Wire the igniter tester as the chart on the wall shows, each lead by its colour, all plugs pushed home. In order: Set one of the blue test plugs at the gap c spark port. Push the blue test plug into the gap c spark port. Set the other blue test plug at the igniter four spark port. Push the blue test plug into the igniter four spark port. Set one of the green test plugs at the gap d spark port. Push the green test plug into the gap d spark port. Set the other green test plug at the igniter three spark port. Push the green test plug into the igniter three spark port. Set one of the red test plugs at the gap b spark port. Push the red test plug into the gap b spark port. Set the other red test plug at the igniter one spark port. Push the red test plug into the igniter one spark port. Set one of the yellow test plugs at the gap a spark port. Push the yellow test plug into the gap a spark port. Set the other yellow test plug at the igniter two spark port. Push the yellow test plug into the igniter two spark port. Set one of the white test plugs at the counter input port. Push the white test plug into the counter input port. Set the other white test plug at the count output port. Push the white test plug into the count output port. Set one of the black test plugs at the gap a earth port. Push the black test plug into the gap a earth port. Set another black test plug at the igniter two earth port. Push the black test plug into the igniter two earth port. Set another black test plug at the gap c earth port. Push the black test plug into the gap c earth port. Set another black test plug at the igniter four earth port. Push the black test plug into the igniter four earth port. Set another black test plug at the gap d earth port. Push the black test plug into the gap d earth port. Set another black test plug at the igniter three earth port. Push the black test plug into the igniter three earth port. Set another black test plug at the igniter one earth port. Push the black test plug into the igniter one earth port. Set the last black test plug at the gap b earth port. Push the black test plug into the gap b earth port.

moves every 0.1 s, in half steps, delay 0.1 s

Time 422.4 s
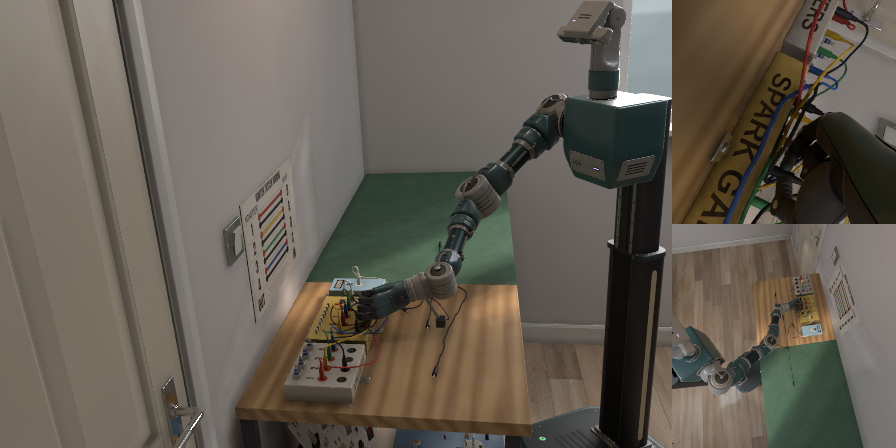C520 R495691628424530558439500421000t516536606i519555608m507545563r490543556l478542551e585643686

hold
R504498500t504513493i503486492
R504496500t501505498i501495498
R502496499t500499500i500501500
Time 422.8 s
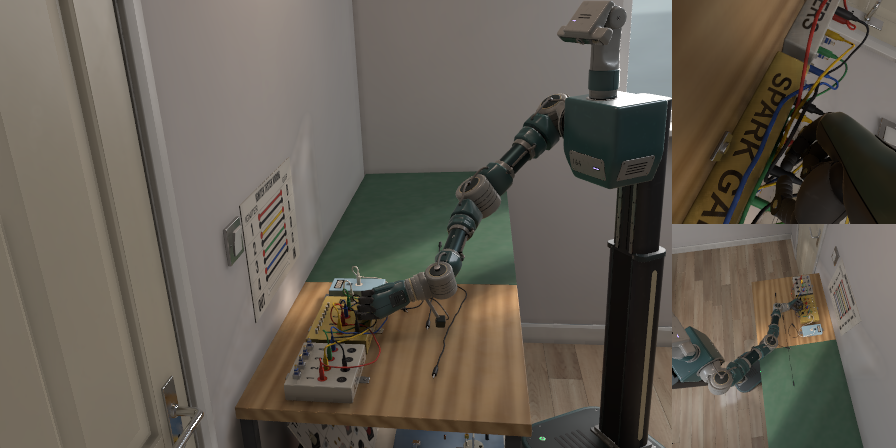C520 R495691628424530558439500420000t517536606i519555608m507545563r490543556l478542551e585643686

R503494501t499499500
R503488501497500499500t500498500i500502500
R501480502495500498500t500498500i500502500
R499476503492500496500t500497500i500503500
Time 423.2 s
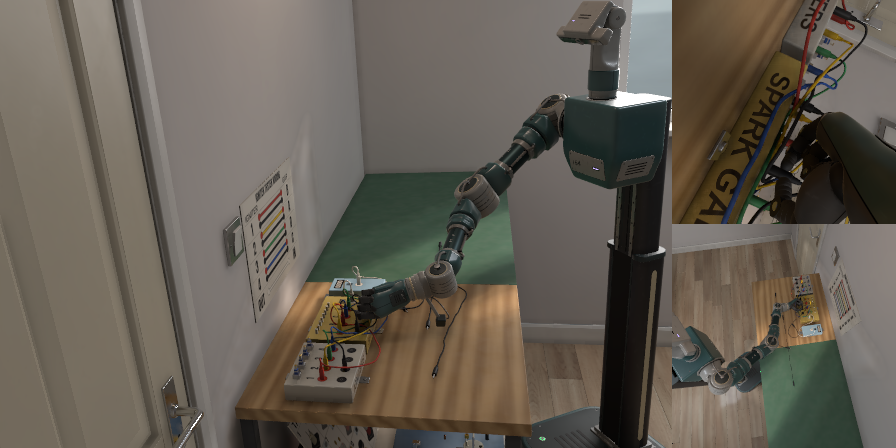C520 R495689628425532557439500421003t516534606i519558609m507545563r490543556l478542551e584642688

R501480502492500496500
R503486501t501500500i499503500m500499503r500499502l500499502
R502494499499500498500i500501499m500499506r500497504
Ri500501499r500498506l501498506
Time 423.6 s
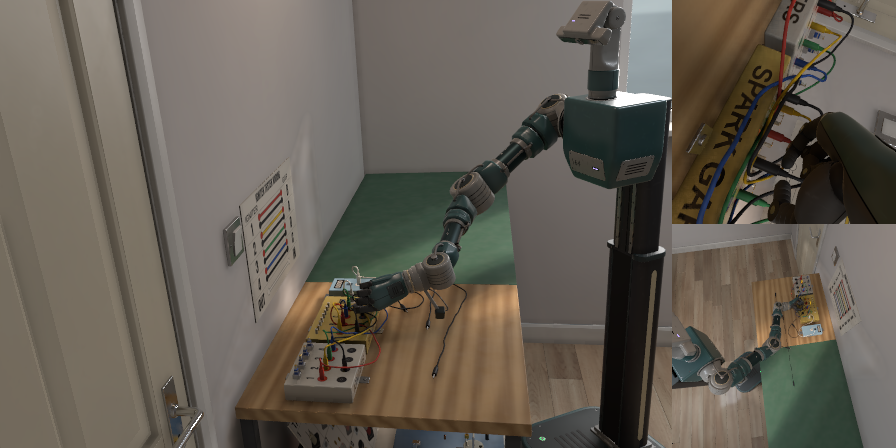C520 R495686629425535556439498421005t517532606i518561609m507544564r490542557l478541552e582642691

R504498499500500500500t501502500i501496499m500499509r500499508l501498507
Rt500505500i500495500
hold
Rt500503500i500495500
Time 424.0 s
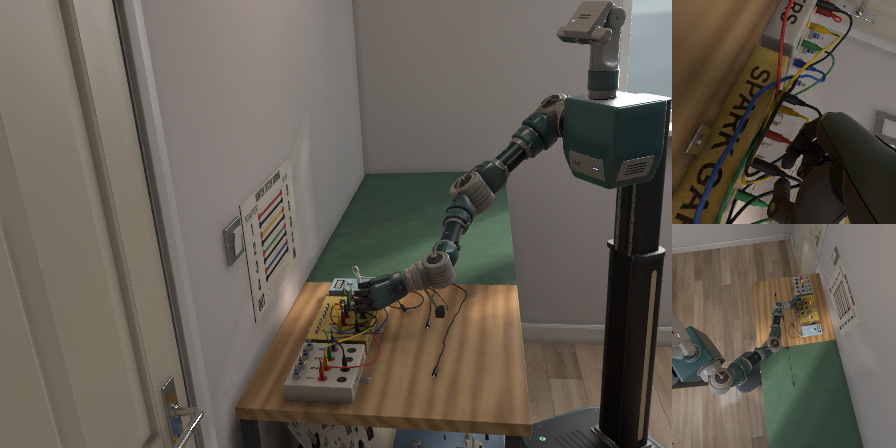C520 R495686628425536556439498421000t517536606i518557608m507543574r490540566l478539559e582642691

Ri500495500
Rt500497500i500499500
Rt501505497i501493496m500500498r500500499l501500499
Rt502513492i503487491m500500497r500500497l501500497
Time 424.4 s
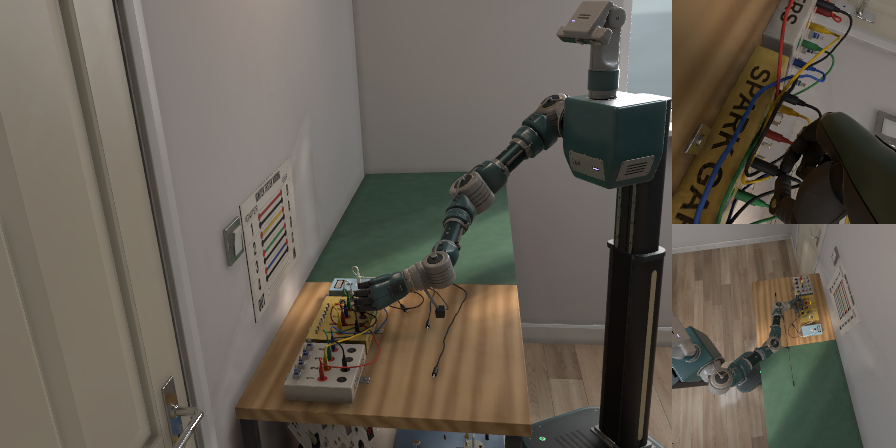C520 R495686628425536556439498421000t517535606i519554608m507543574r490540566l478539559e582642691

Rt503518489i504483488m500500497
Rm500500497r500500497
Rt503517490m500500497r500500497l501500498
Rt502516491i503486490m500500497l501501498
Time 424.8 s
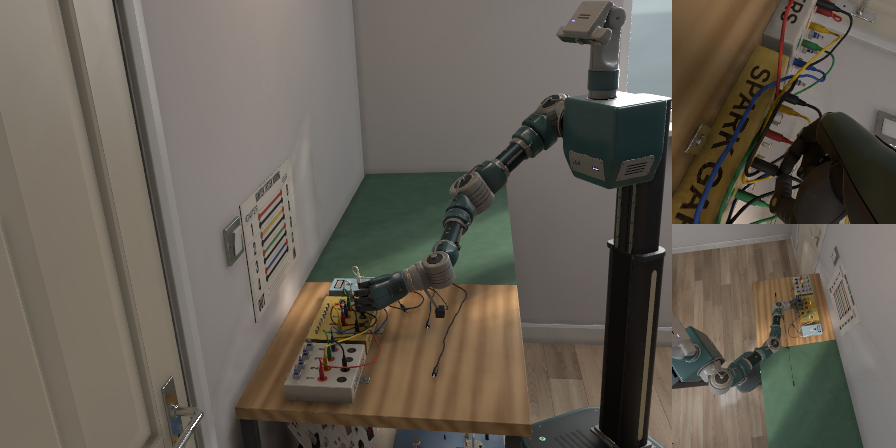C520 R495686628425536556439498421000t518538605i519552607m507543570r490540562l479539556e582642691

Rt501511494i502489494m500500497r500500497l500501498
R502500499t501508496i502492496m500500497l500500498
R503506501m500500497r500501497l500500498
R504512500t501509495i500490494m500500497l500501498
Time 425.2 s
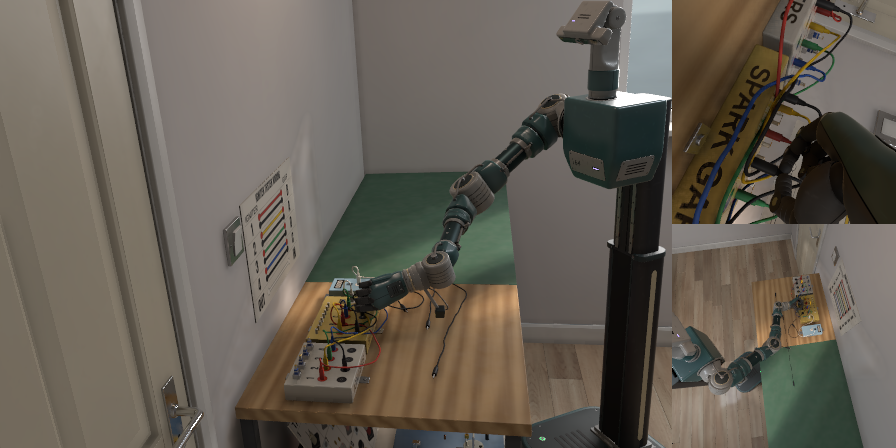C520 R495686628425535556439498421000t519538606i524553609m507543566r490540559l479540553e582642690

R507520502t500511494i497489492r500501498l500501498
R509524501t500513493i497488491m500501498r500501498
R508526504t503514492i501486490l500501499
R506528504t504516491i503484489r499501499
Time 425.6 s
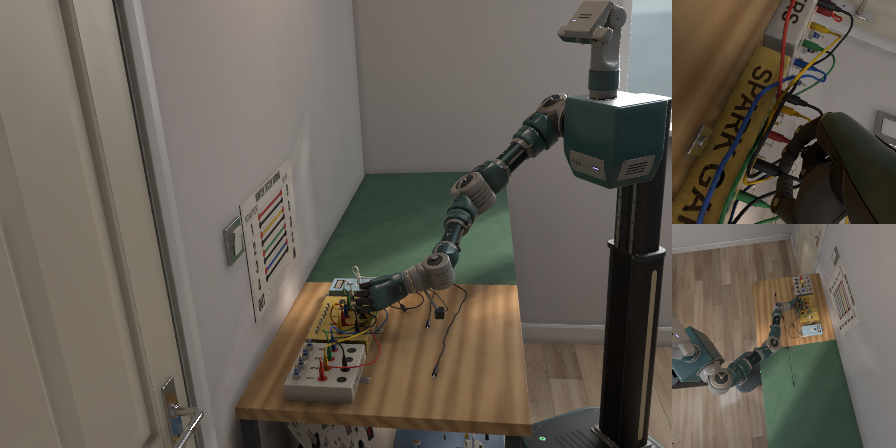C520 R495687628425535556439497420000t516538605i520553608m507544564r490542557l479541551e583642689

R506532504t504517490i503483488m500501499r499501499
R506528504
R506530504
Rr500501500
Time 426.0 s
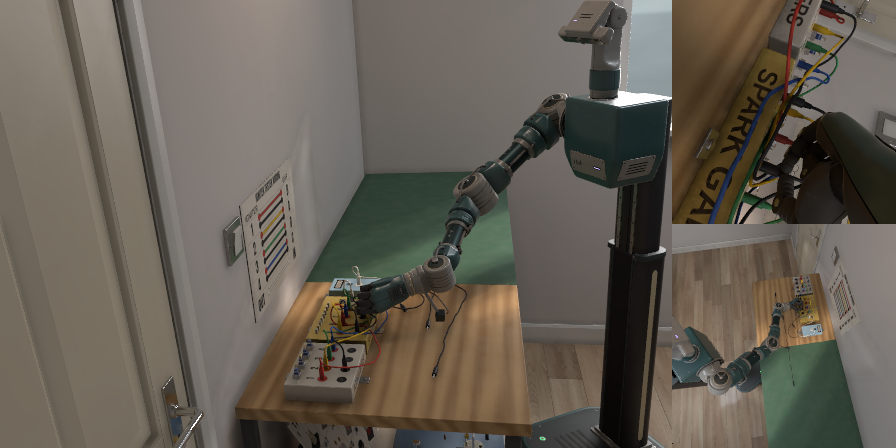C520 R495688628425535556439497420000t516538605i519553608m507545563r490542556l478542551e584642688

hold
hold
R504522505t504515491i503485489m500500501
R504514505t503506497i501495495m500500502r500498504l501499503
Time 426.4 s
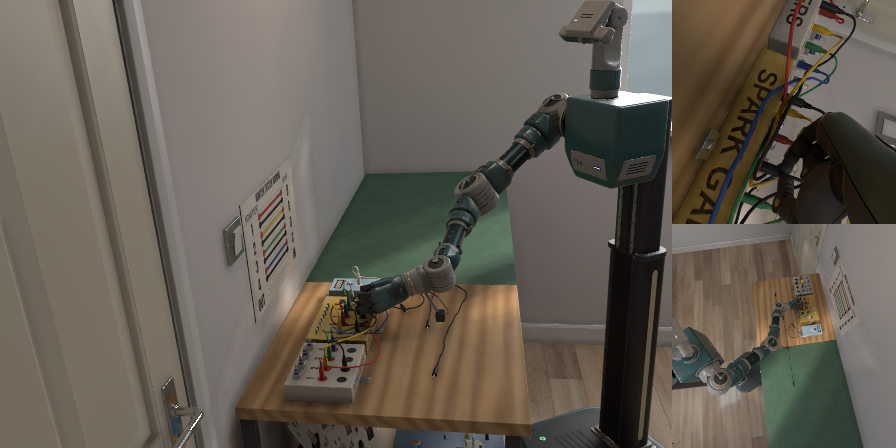C520 R495688628425535556439497420000t516538605i519553608m507545563r490543556l478542551e583643688

R504508505t502496501i499507499m499499506r500496506l501498507
R505502502t502491503i499511500m499499511r500498505l500499505
R512492498t502489503i499512501r500500503l500499503
R520472490t501493501i499507501m500500505r500500502l500500502
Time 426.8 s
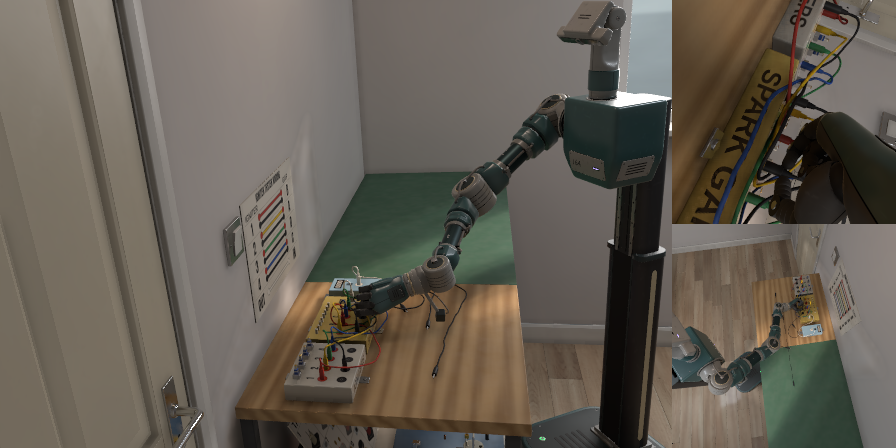C520 R496688628425536556439498421010t518529608i518564607m506544574r490540562l478540557e583643690

R527456486t500498499i499502500r500500502e489486506
R531446480499502498500r500500502l500500502e488482502
R531440480492508490500i500499500r500500502e490480495
R530440482485514482500r500500502e491480488
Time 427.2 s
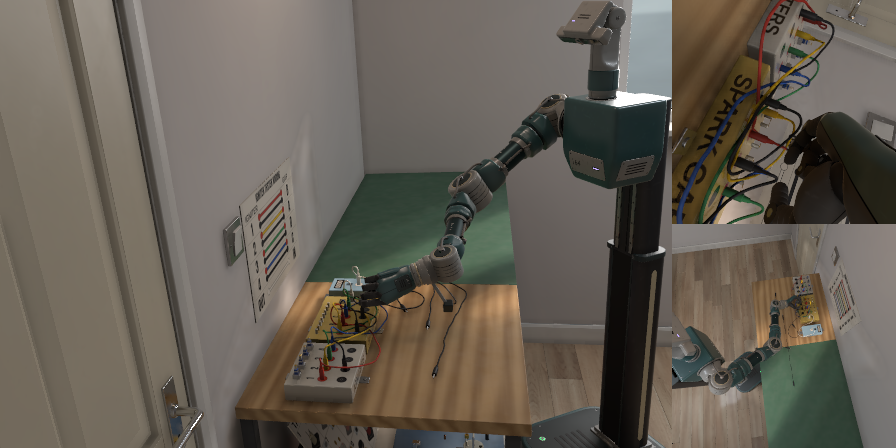C520 R501679625428539557438498422010t518529606i517565607m506544574r490540565l478540559e580640692

R530446493483520477500
R532456505482522475500
R530466519478522476500
R528476530476522477500
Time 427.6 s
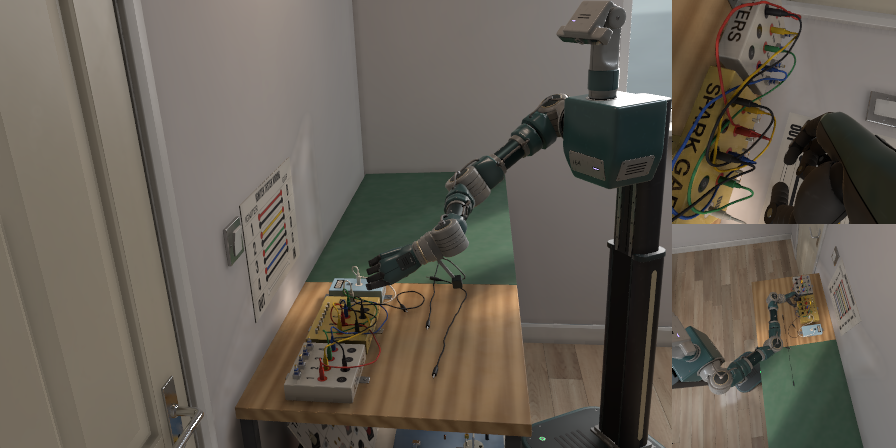C520 R508670625444558559427499432010t518529606i518565608m506544574r490540566l478540559e579638692

R526486535475522477500
R522490537475522477500
R522494537473522480500
R520498537472522483500
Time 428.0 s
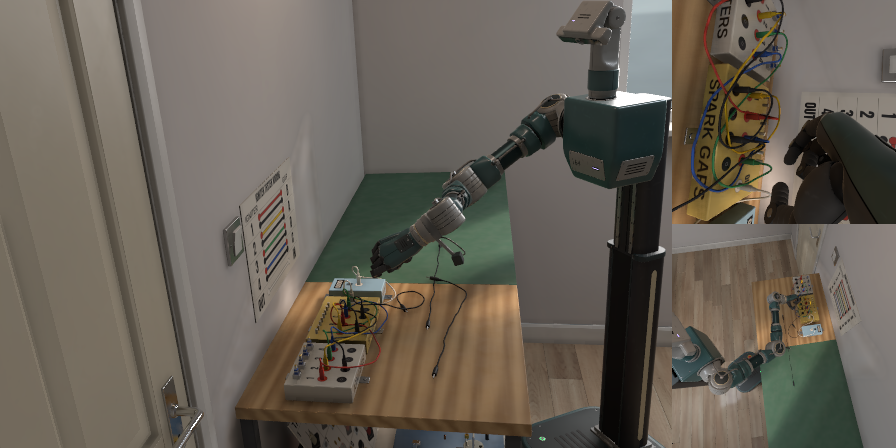C520 R514669634466579552416499446010t518529606i518565608m506544574r490540566l478540559e578640699

R520502537472522483500
R520504537472522483500
R520506535471522485500e505520537
R519510534471522485500e506520538
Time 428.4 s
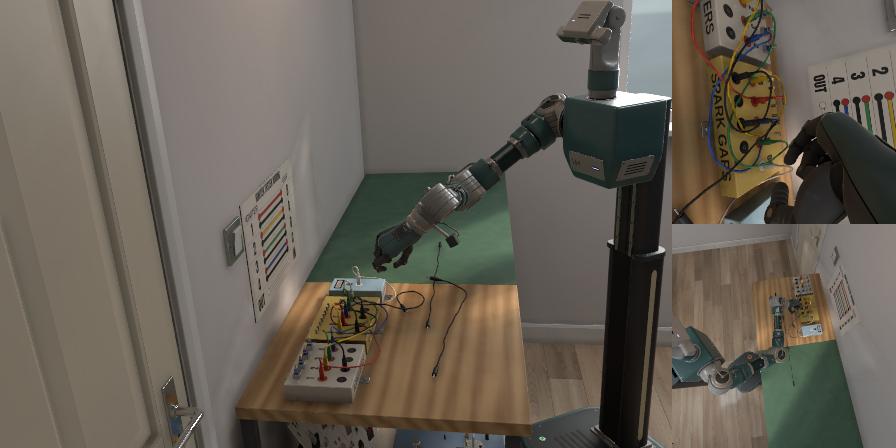C520 R518670641482591537409499459010t518529606i518565608m506544574r490540566l478540559e579645707

R517512534469522486500
R517514534468522488500
R517516534469522490500
R517518534469522490500
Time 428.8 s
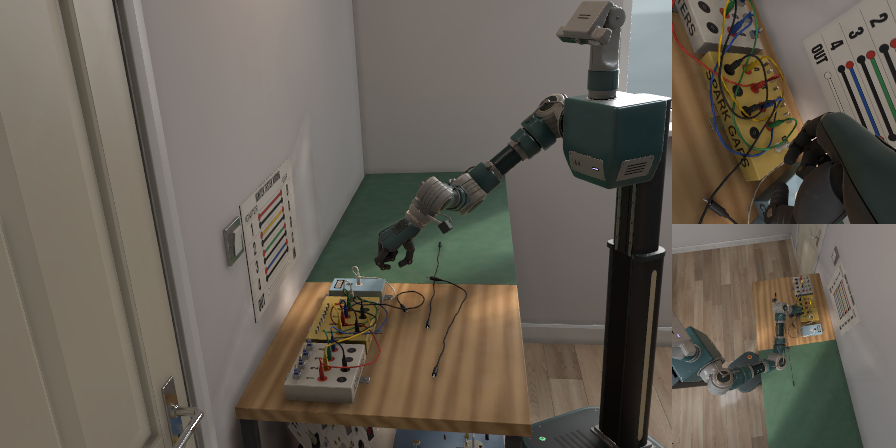C520 R522674647494598517403499475010t518529606i518565608m506544574r490540566l478540559e583651716

R516522532469522490500
R516524532467520493500
R518528532468520495500
R518532532467522497500
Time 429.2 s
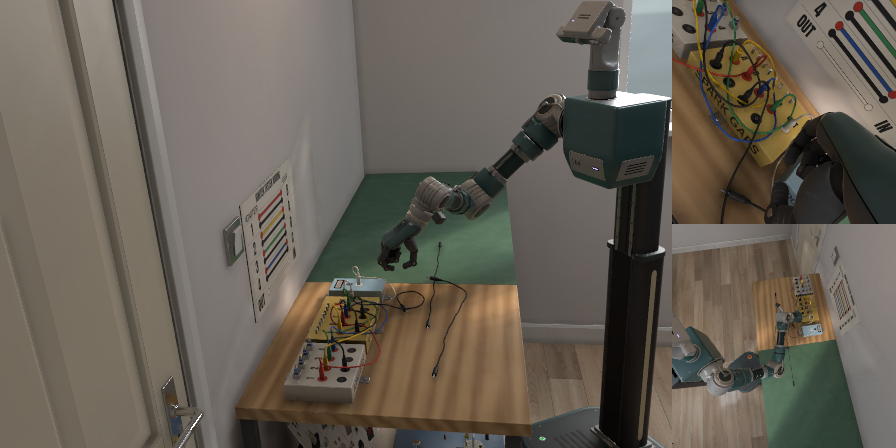C520 R525678653500600496401499487010t518529606i518565608m506544574r490540566l478540559e590659725

R516536532467522497500
R516540532468522499500
R516542530470520500500
R514542525474516499500
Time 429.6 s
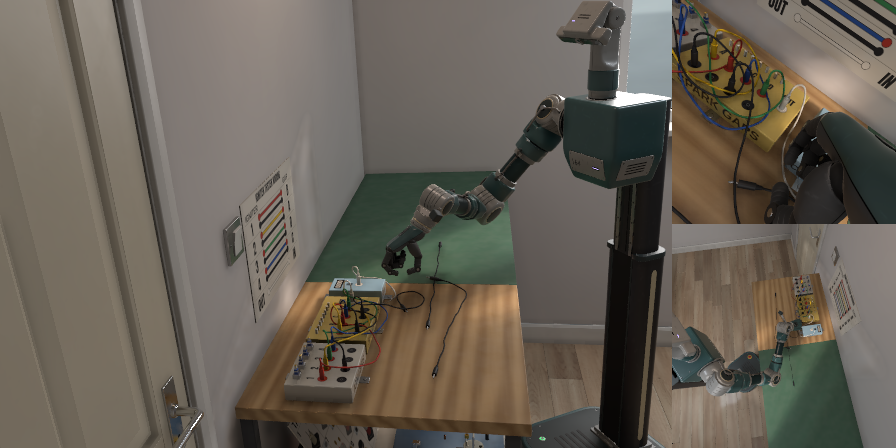C520 R528688659498596471400499505010t518529606i518565608m506544574r490540566l478540559e602667734

R509526514483510500500
R504510505
hold
hold
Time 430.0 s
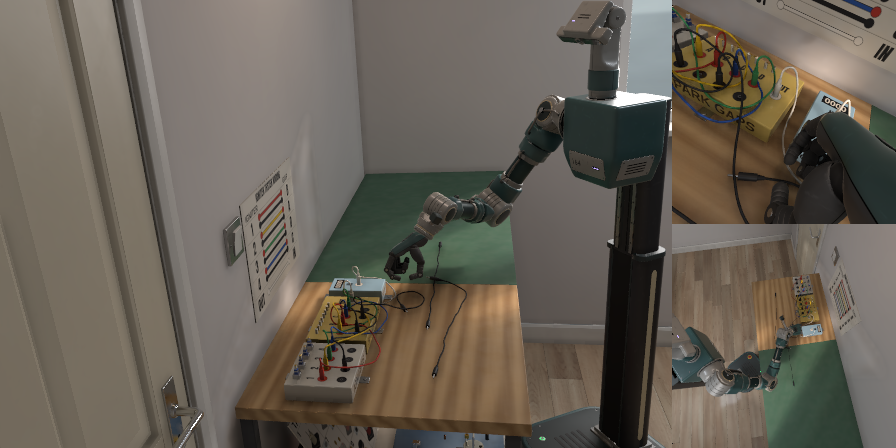C520 R528690660497594466400499508010t518529606i518565608m506544574r490540566l478540559e606669737

hold
hold
R500516487500502500500
R495532476500504500500
R493544470500506500500
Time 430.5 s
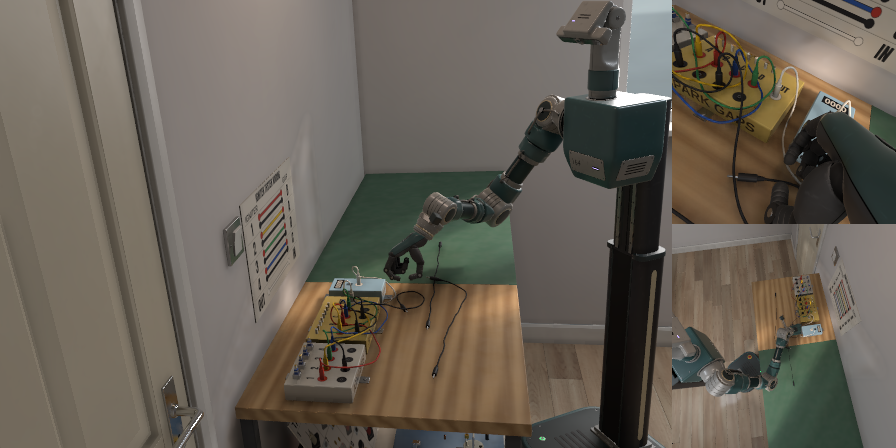C520 R528692659497594466400499509010t518529606i518565608m506544574r490540566l478540559e606670734

R492544473500506500500
R494544479e501504480
R498538484500504500500e501502485
R500532489
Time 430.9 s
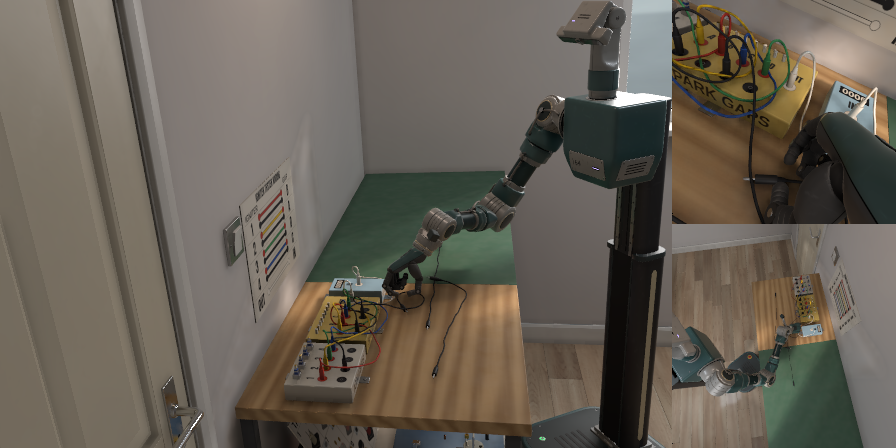C520 R526702654496594467401500512010t518529606i518565608m506544574r490540566l478540559e607671730

R501528491
R500522496
R501516497
hold
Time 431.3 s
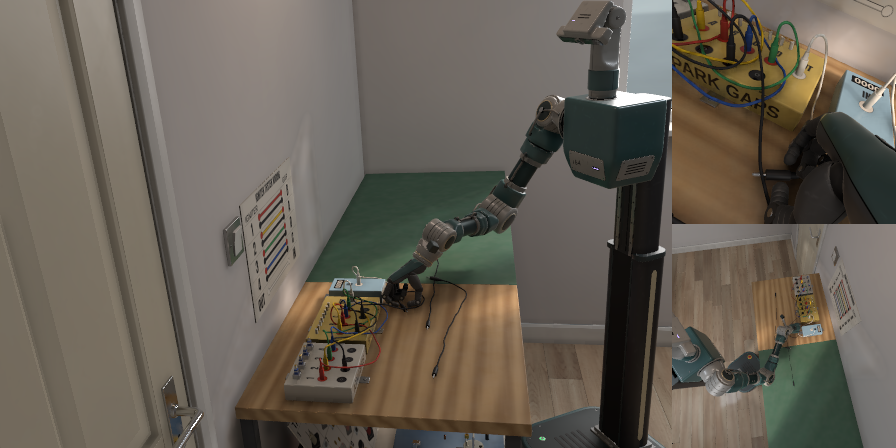C520 R525707653496594467401500513010t518529606i518565608m506544574r490540566l478540559e608672728

hold
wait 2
Rt500501500
R502502499t500505500i501495500
hold
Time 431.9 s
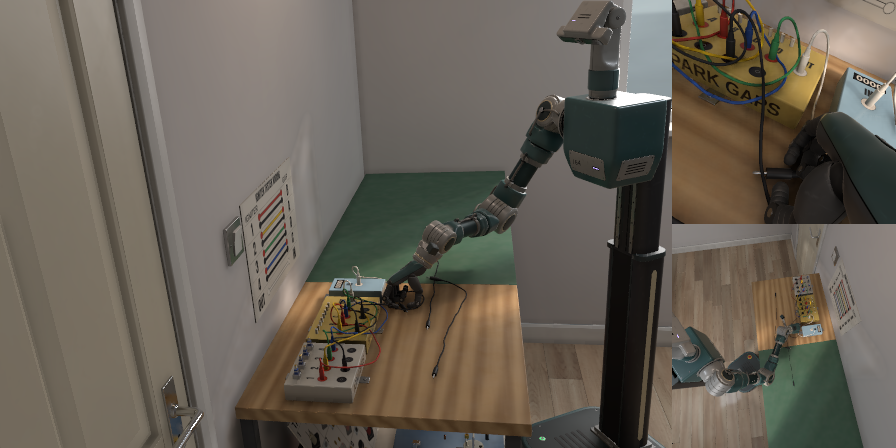C520 R525708653496594467401500513010t518529606i518565608m506544574r490540566l478540559e608672728

hold
Ri500495500
Ri500495500
Rt499502500
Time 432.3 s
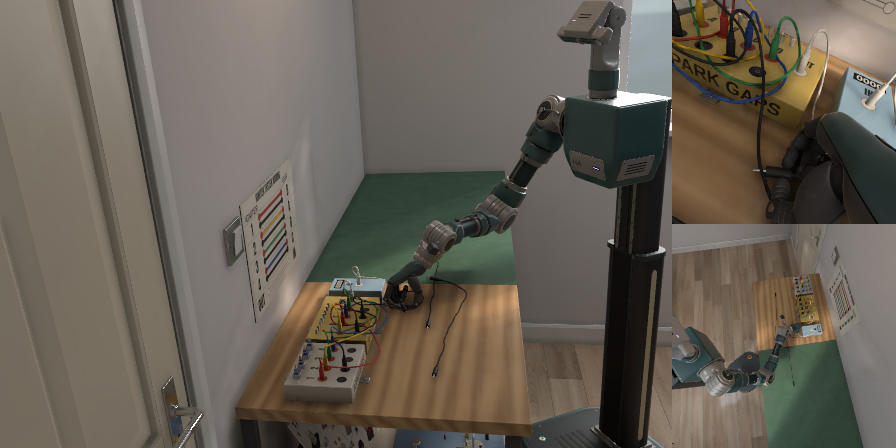C520 R525708653496594466401500513003t518533606i518559608m506544574r490540566l478540559e608672728

Rt500499500i500499500
Rt500502499i501497499r500500499
Rt500505498i501495498m500500497r500500497l501500498
Rt500506497i501494497
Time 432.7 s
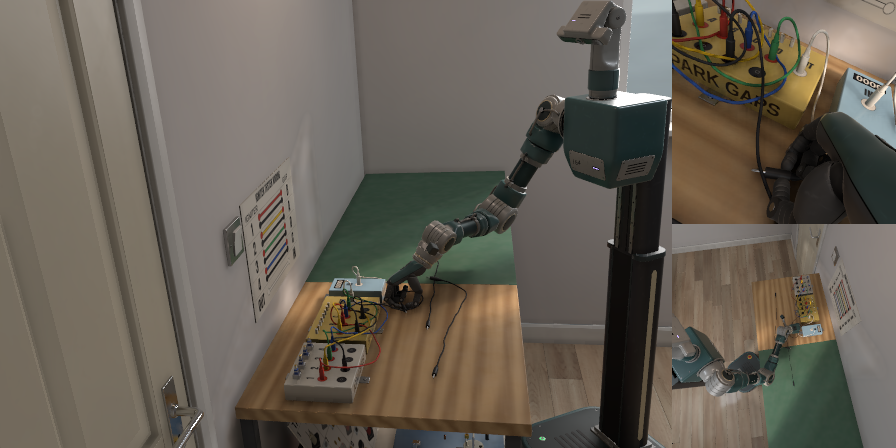C520 R525708653495594466401500513001t518533606i519556608m506544574r490540565l478540559e608672728

Rt500506497i501494497m500500497r500500497l501501497
Rm500500497r500500497
Rt500506498m500500497l500500498
Rm500500497r500500497l500500498
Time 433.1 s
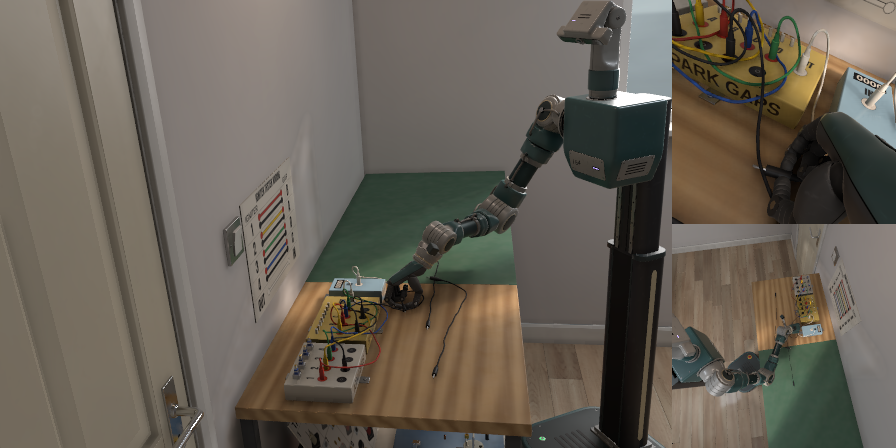C520 R525708653496594467401500513000t518535606i519555607m506544569r490540561l479540556e608672728

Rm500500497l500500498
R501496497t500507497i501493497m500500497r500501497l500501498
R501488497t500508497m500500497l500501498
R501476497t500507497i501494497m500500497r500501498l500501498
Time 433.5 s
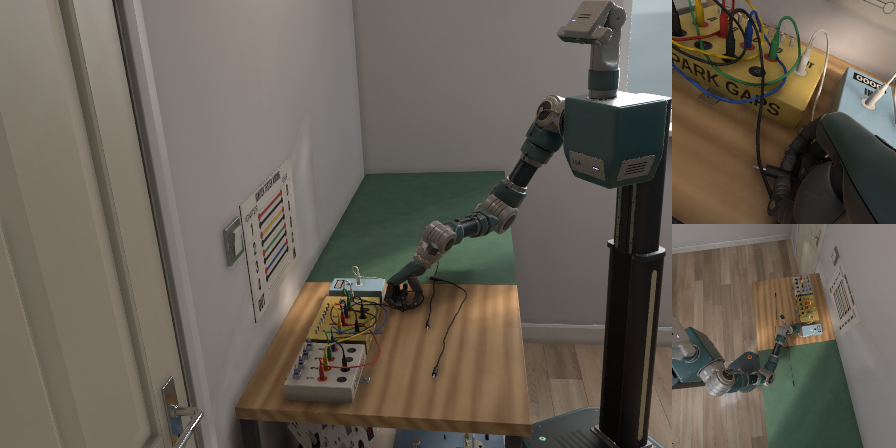C520 R525707653496594467401500513000t518535606i519555607m506544566r490541558l478541553e608672728

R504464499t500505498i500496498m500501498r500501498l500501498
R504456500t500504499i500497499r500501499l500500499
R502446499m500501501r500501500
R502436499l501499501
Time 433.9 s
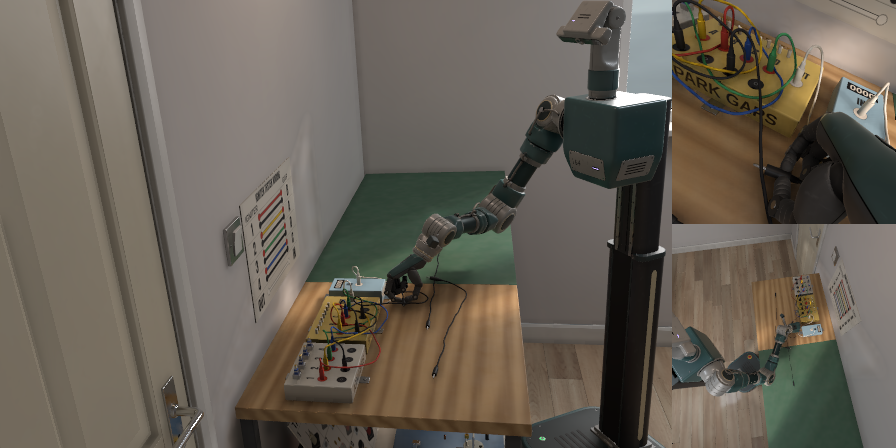C520 R525698653496594467401500513000t517535607i519556608m506545563r490542557l478542552e606671728

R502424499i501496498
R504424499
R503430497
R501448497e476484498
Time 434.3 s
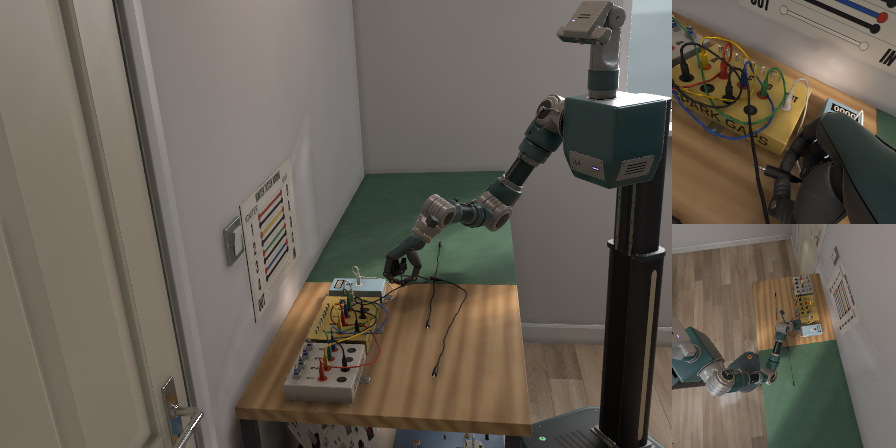C520 R526685653495594466401500513000t517535607i519556608m506545564r490542557l479541552e602668727

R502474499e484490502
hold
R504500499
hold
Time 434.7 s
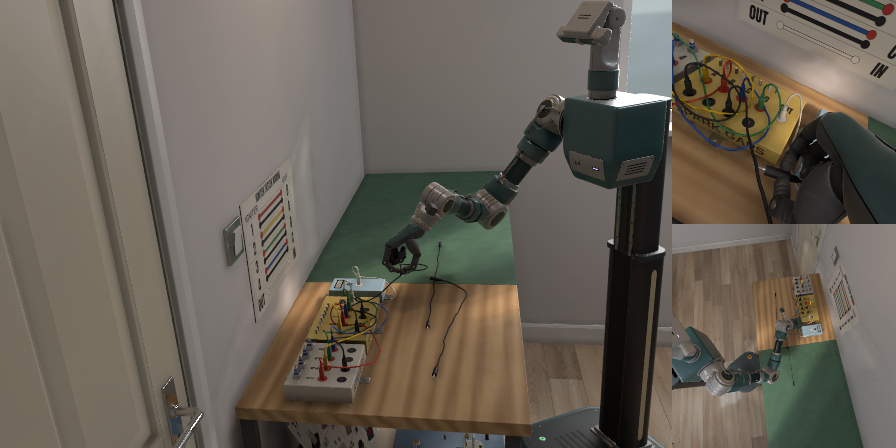C520 R525680653496594467401500513000t517535607i519556608m506545564r490542557l479541552e600667727

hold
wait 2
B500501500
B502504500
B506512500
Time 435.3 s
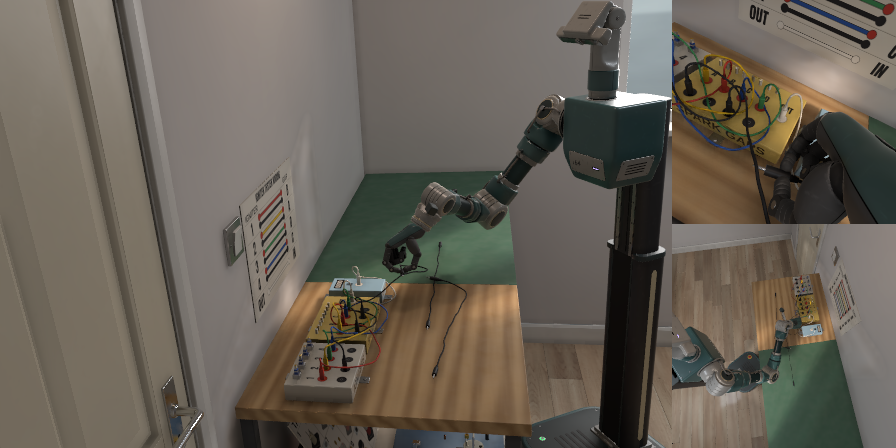C520 R526680652496594466401500513000t517535607i519556608m506545564r490542557l479541552e600667727

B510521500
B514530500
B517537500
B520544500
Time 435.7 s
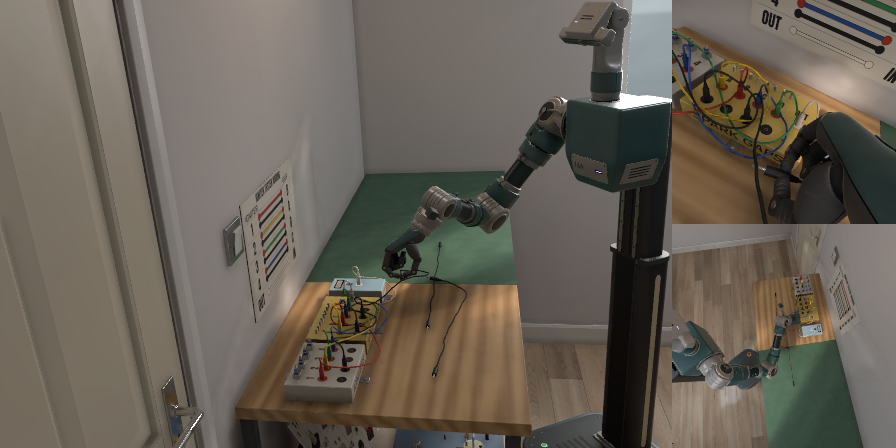C520 R524681640496594466401500513000t517535607i519556608m506545564r490542557l479541552e599667714

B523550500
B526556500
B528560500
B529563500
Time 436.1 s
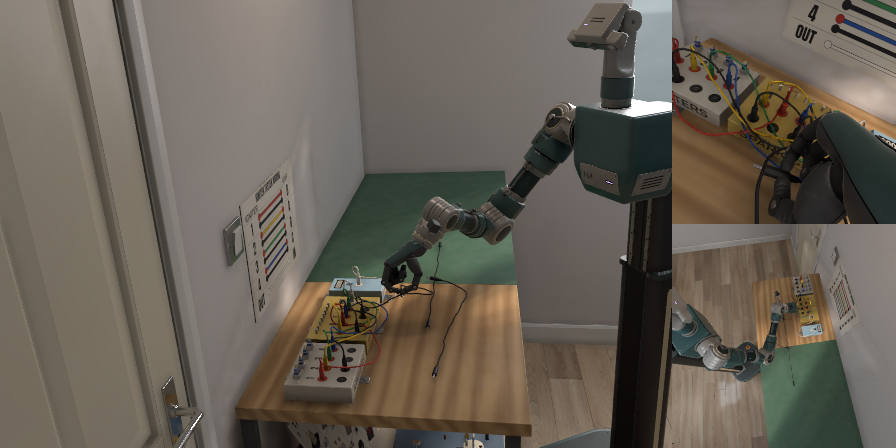C520 R521681611496594467401500513000t517535607i519556608m506545564r490542557l479541552e596667689

B530565500
B531566499
B531565499
B530564500
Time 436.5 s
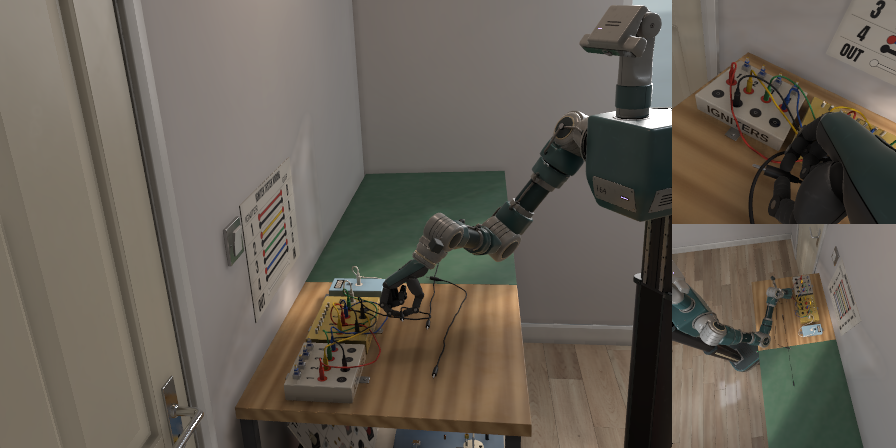C520 R519680585495594467401500513000t517535607i519556608m506545564r490542557l479541552e593667660

B528561500
B526558500
B524553500
B522547500
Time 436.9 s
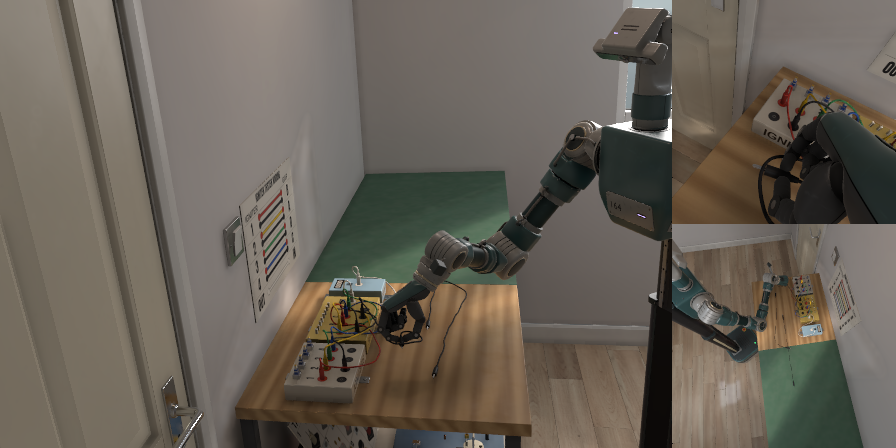C520 R516680556495594467401500513000t517535607i519556608m506545564r490542557l479541552e591667633

B519540500
B516533500
B512525500
B508517500
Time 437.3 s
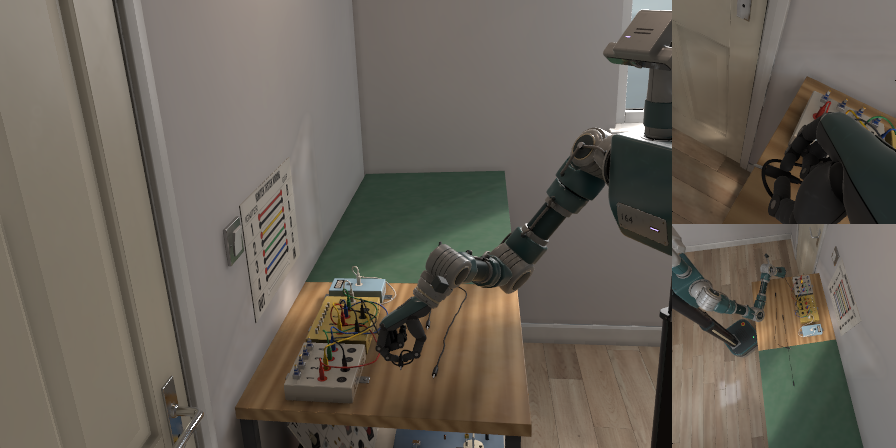C520 R514681542495594467401500513000t517535607i519556608m506545564r490542557l479541552e589667617

B504508500
hold
hold
hold
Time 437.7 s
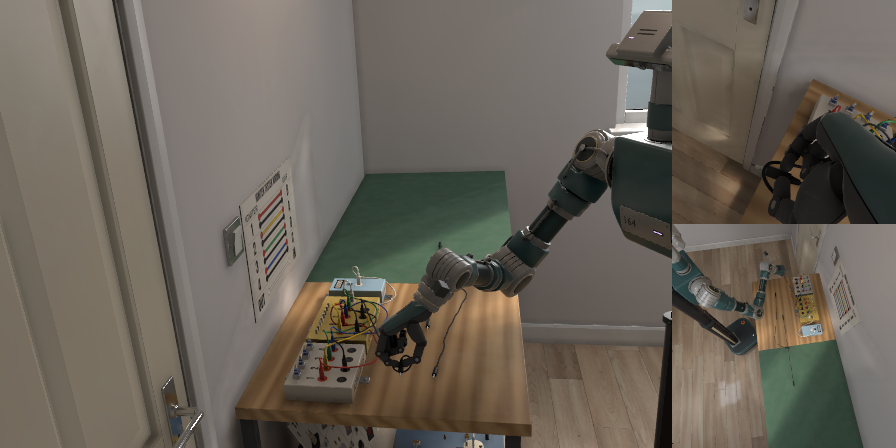C520 R514680541495594466401500513000t517535607i519556608m506545564r490542557l479541552e589667615

hold
hold
hold
hold
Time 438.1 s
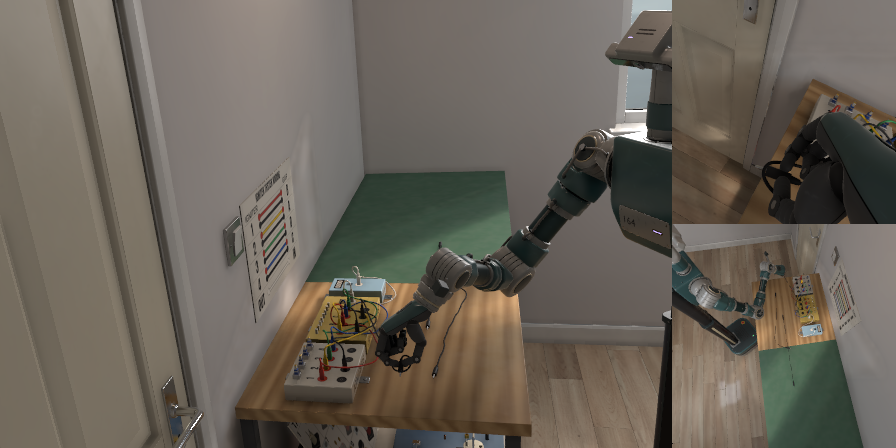C520 R514680540496594467401500513000t517535607i519556608m506545564r490542557l479541552e589667615

hold
R506494517511494500500
R509490535521488499500
R507484547528484500500
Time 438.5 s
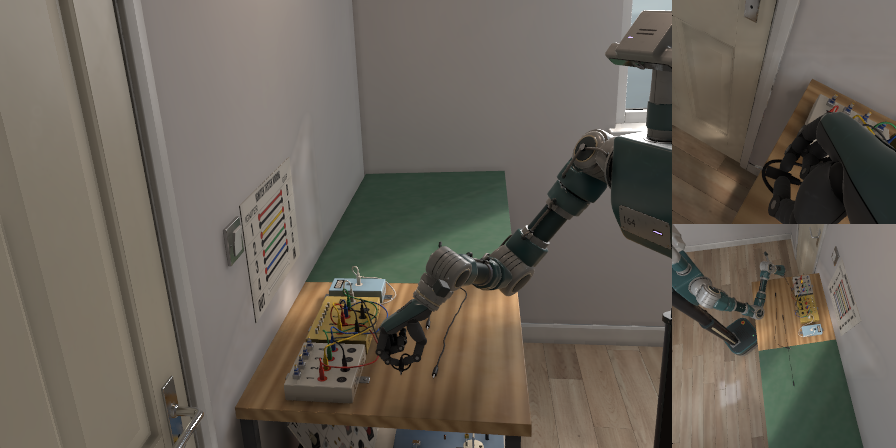C520 R515679545498597475400500508000t517535607i519556608m506545564r490542557l479541552e587666617

R507486547532482499500
R507486547534482500500
R505486543534482500500
R502488540535482502500
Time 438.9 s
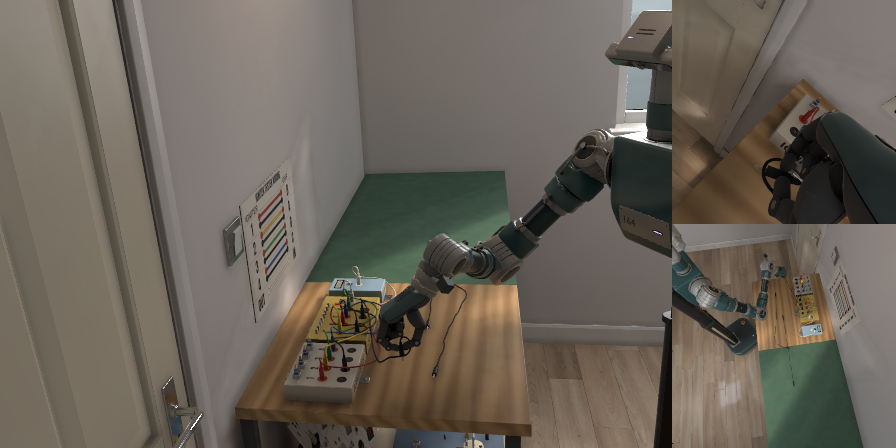C520 R516677555499600496400499496000t517535607i519556608m506545564r490542557l479541552e583661623

R499490539536482504500
R501490538536480504500
R499490537534480505500
R498490535534482506500
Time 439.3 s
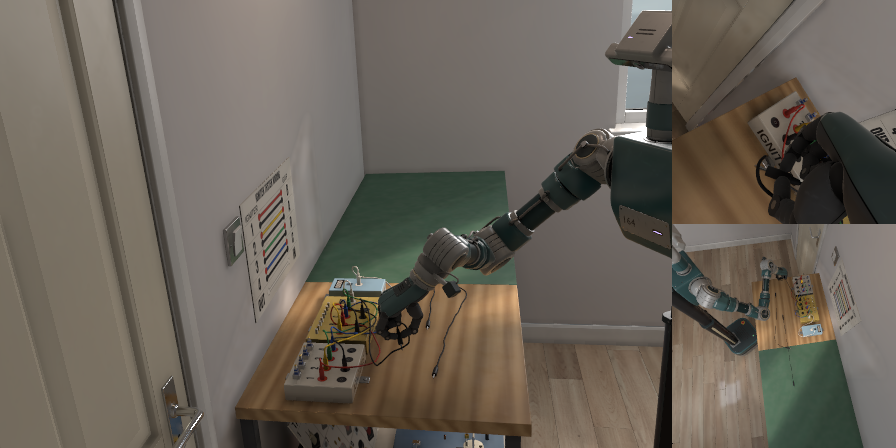C520 R515675565495597523402499481000t517535607i519556608m506545564r490542557l479541552e579656627

R495492534533482509500
R493492533533482509500
R490494531533482509500
R488492532532482512500
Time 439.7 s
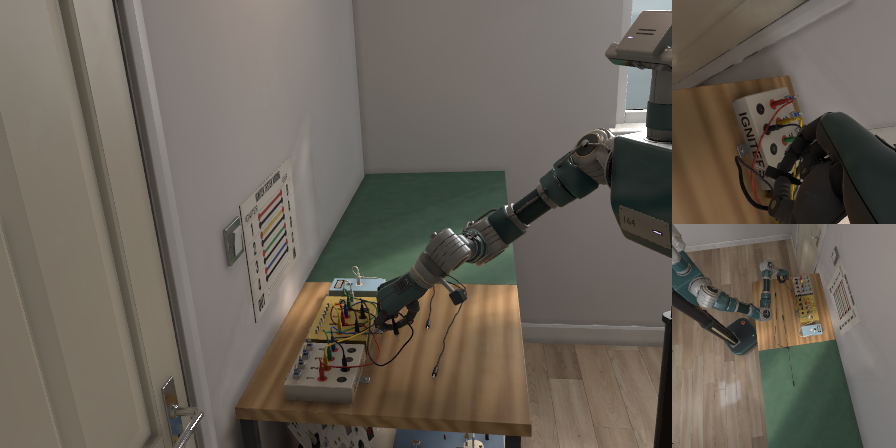C520 R513673573485588545405500468000t517535607i519556608m506545564r490542557l479541552e577652631

R488494530532480512500
R483496530531480514500
R481496529531482514500e495478526
R477498525530482517500e495478526
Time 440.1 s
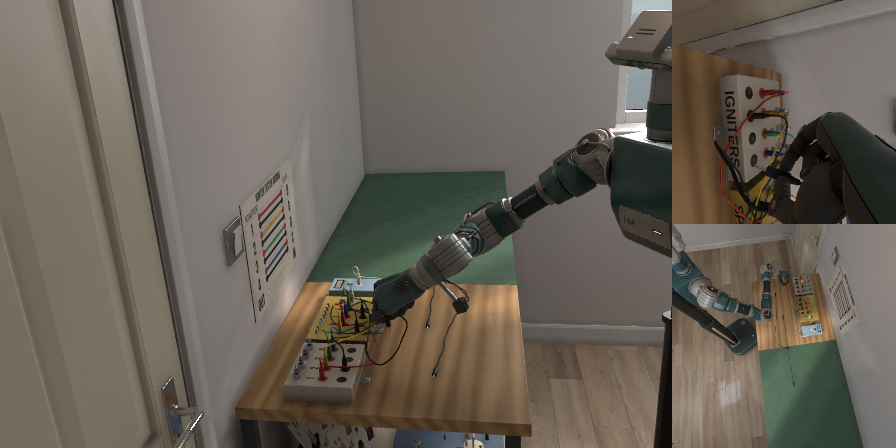C520 R509672579472576558410500457000t517535607i519556608m506545564r490542557l479541552e576648637

R474500522530482517500
R472502521530482517500
R469502520529482519500
R466506517522482526500
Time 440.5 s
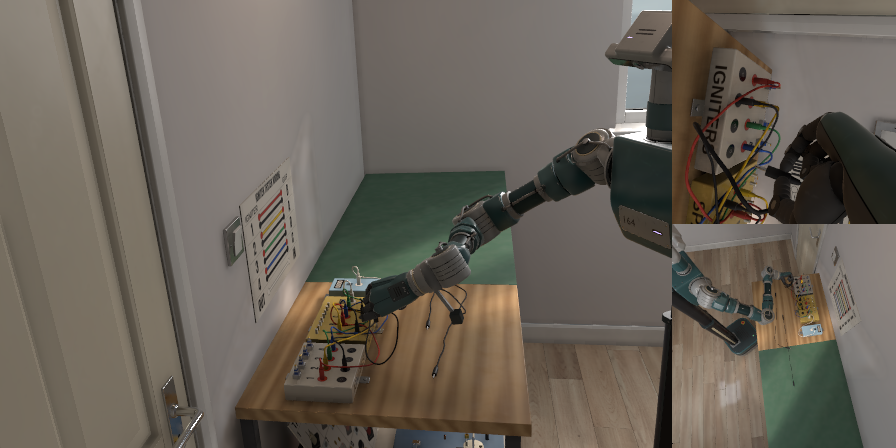C520 R500672585453555569417499444000t517535607i519556608m506545564r490542557l479541552e575645641

R461508517518484530500
R459512515514484533500
R456516514514484531500
R466526511511488524500t501504497i501495497m500499501r500500501
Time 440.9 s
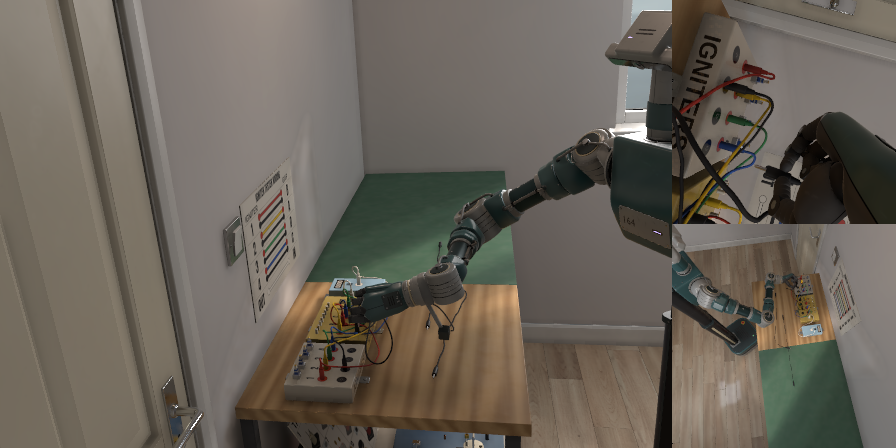C520 R490674588435536568425488435000t517535607i519556608m506545564r490542557l479541552e577645644

R475532507506492517500t501504498m500499500
R488530502
R498524501t500504498
hold
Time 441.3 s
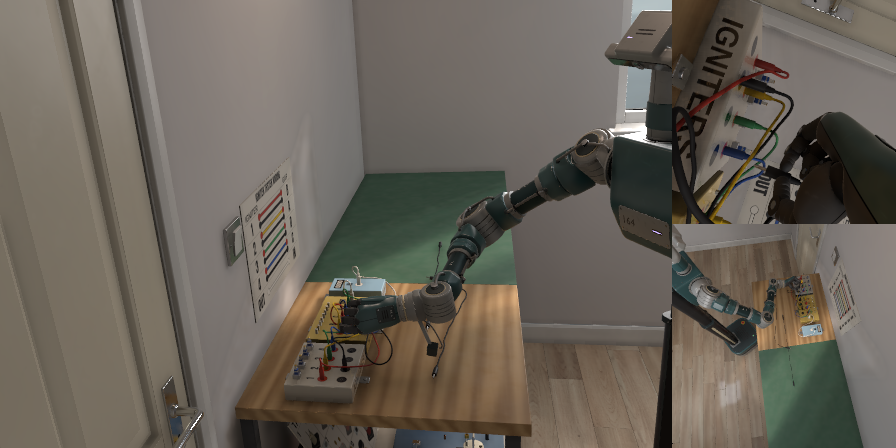C520 R488679589432531567427486433000t518535607i519555608m506544565r490542558l479541553e579647643

Rm500500501
R502498499
hold
R504500499503500501500
R510500492508500505500
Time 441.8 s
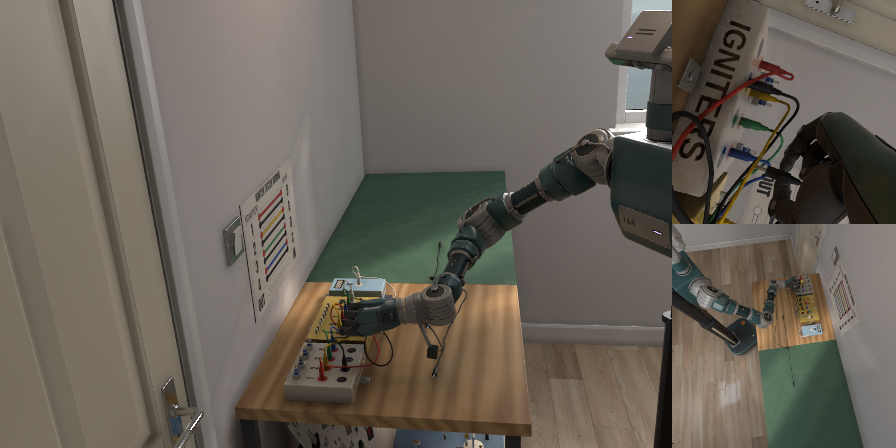C520 R488680589432531567427486433000t518535607i519555608m506544565r490542558l479541553e579648643

R514506486514502508500
R512516487511502507500
R510526492
R506530498e501506491
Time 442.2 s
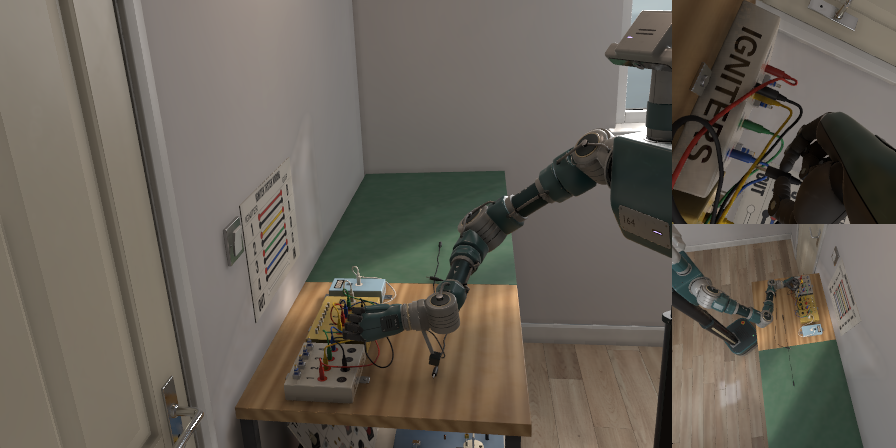C520 R490683587432523569427487432000t518535607i519555608m506544565r490542558l479541553e579650640

R504526499
R500516500
R499512503
R495506504
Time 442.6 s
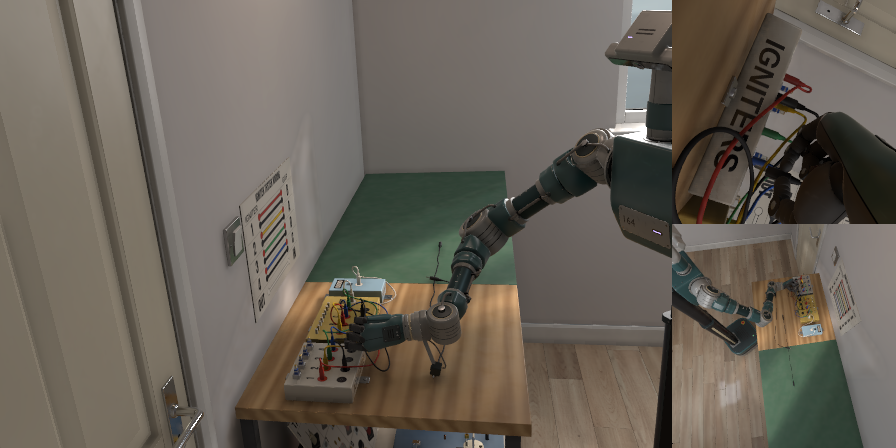C520 R489687588432523569427487432000t518535607i519555608m506544565r490542558l479541553e579651639

R494502507
R495498504
R499498503
R500502500
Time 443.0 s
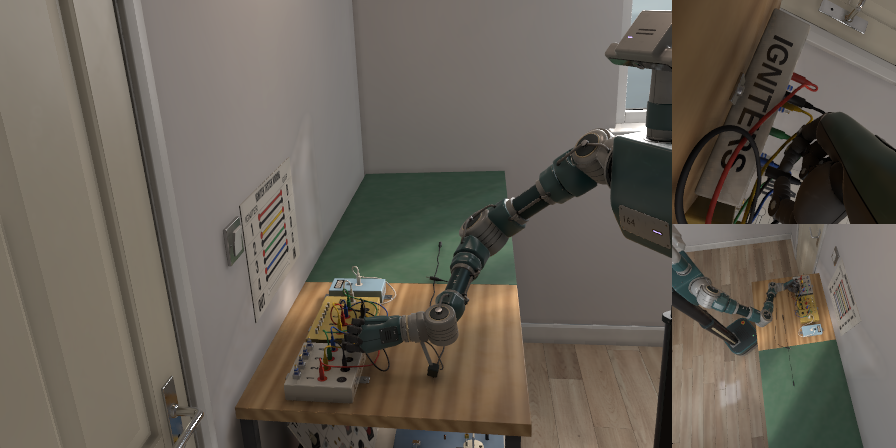C520 R488688589432523569427487432000t518535607i519555608m506544565r490542558l479541553e579651639

R502506499
R504506499
Rt501505498
R502502499i500494497m500500499r499501499
